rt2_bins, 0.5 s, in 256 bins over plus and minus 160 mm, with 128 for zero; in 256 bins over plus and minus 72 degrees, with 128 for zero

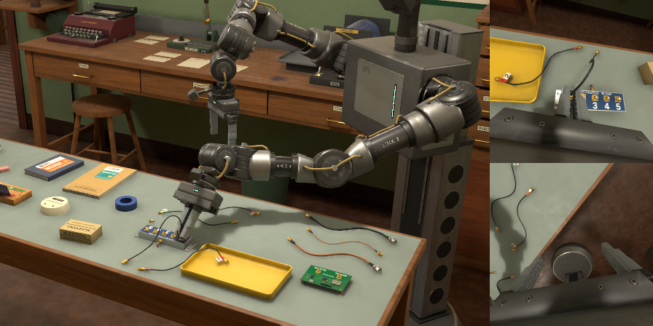R 577 -124 151, 0 0 -100, 0 -100 0, 110. L 818 161 38, 60 33 -73, 49 -87 1, 7. Camera 1332 1505 849, -42 -82 -40, -89 45 2

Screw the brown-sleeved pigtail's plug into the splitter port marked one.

0 128 127 128 128 128 128 0 128 128 129 129 128 52 255
